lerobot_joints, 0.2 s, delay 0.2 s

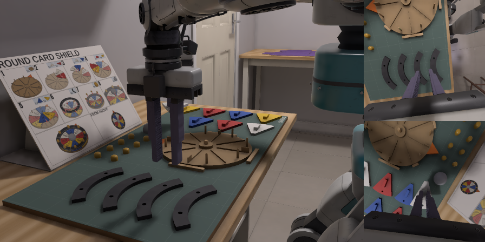R joints 93 14 -108 65 -80 76 -59, 561 -92 92, 0 0 -100, 95 31 0, 11. L joints 87 76 -97 123 -96 82 -43, 360 331 104, -1 0 -100, -100 1 1, 30. Torso joints 309. Base. Camera 66 874 359, 42 -86 -29, -90 -43 -2
{"right_j1.pos": 92.8, "right_j2.pos": 14.2, "right_j3.pos": -107.9, "right_j4.pos": 65.2, "right_j5.pos": -80.3, "right_j6.pos": 75.6, "right_j7.pos": -58.9, "right_grip.pos": 9, "left_j1.pos": 87.2, "left_j2.pos": 75.7, "left_j3.pos": -97.0, "left_j4.pos": 122.7, "left_j5.pos": -95.7, "left_j6.pos": 82.4, "left_j7.pos": -43.0, "left_grip.pos": 23, "t1.pos": 308.5, "forward.pos": 0.0, "left.pos": 0.0, "turn_left.pos": 0.0}

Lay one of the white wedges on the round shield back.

{"right_j1.pos": 93.7, "right_j2.pos": 12.1, "right_j3.pos": -106.9, "right_j4.pos": 73.6, "right_j5.pos": -81.7, "right_j6.pos": 75.8, "right_j7.pos": -66.2, "right_grip.pos": 7, "left_j1.pos": 87.1, "left_j2.pos": 75.7, "left_j3.pos": -97.0, "left_j4.pos": 122.7, "left_j5.pos": -95.7, "left_j6.pos": 82.3, "left_j7.pos": -43.0, "left_grip.pos": 23, "t1.pos": 308.5, "forward.pos": 0.1, "left.pos": 0.0, "turn_left.pos": 0.0}
